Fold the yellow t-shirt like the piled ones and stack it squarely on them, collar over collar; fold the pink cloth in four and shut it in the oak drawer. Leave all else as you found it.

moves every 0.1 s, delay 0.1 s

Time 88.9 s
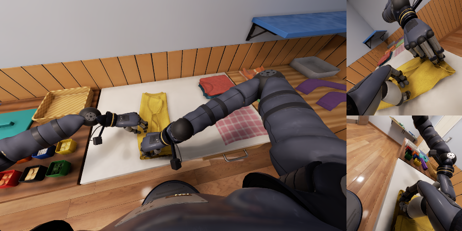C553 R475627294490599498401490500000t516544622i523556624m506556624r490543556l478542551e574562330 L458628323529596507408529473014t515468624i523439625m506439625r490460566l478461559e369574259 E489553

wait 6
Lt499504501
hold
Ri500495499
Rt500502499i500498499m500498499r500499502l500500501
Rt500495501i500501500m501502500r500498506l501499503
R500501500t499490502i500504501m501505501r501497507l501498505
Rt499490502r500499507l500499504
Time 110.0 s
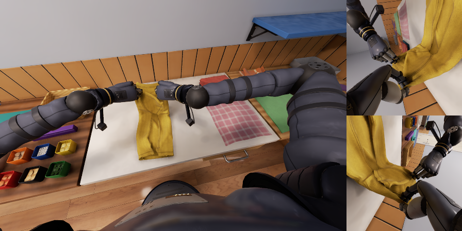C553 R489592359496547588400503494001t516542622i523558625m506558625r490543556l478542551e593552322 L451592357494548588400500493001t517458622i523442625m507443625r490457556l478459551e370568263 E489553

R497499516 L497499515 B484500500
R497500517 L497500516 B483500500
R497500517e496497503 L496500517 B483500500
R497499516 L496500516 B483500500
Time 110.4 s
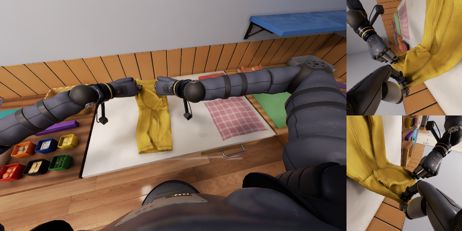C553 R487592366496548588400503494001t516542622i523558625m506558625r490543556l478542551e592551322 L450592364494548588400500493001t517458623i523442625m507443625r490457556l478459551e372567266 E489553

R497499516 L496500516 B483500500
R497501517 L497500517 B482500500
R497500517 L497499518 B482500500
R497499517 L496500517 B482500500
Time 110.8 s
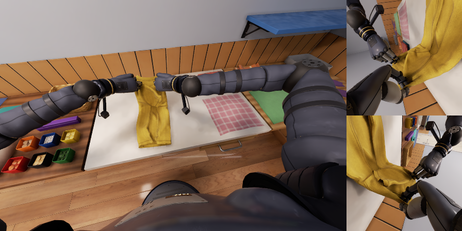C553 R486593374496548588400503494001t516542622i523558625m506558625r490543556l478542551e589551324 L448593371494548588400500493001t517458623i523442625m507443625r490457556l478459551e374565270 E489553

R497499517 L496499516 B483500500
R497500517 L496500516 B483500500
R497500517e492496503 L497500517 B483500500
R497500516e493495503 L497500517e506495510 B483500500
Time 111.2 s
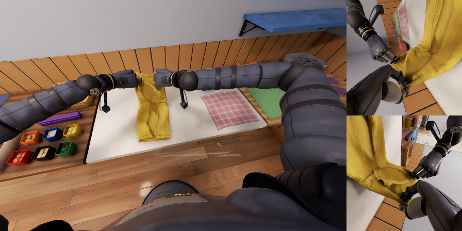C553 R484593381496547588400503494001t516542622i523558625m506558625r490543556l478542551e587550325 L447593379494548588400500493001t517458623i523442625m507443625r490457556l478459551e376563274 E489553

R497500515 L497500516e505493508 B483500500
R497499516 L496499516 B483500500
R497501515 L497500515 B484500500
R497500515 L497499515 B485500500
